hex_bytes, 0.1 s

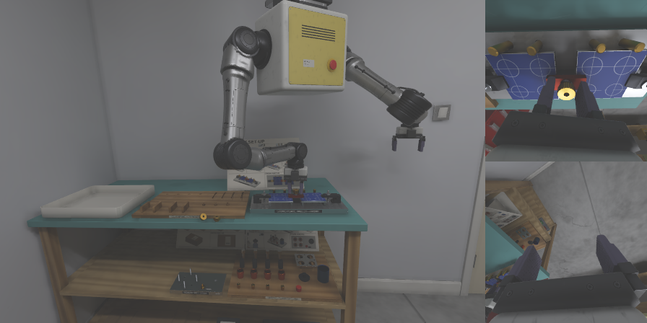R 782 190 1085, -1 100 0, 93 1 -37, 94. L 217 330 949, 0 100 0, 95 -1 -30, 37. Base. Camera 1228, -1 20 98, 100 4 0

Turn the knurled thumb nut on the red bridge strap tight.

8008008008008008000007FE7F98007F87FA55B9C7800800800
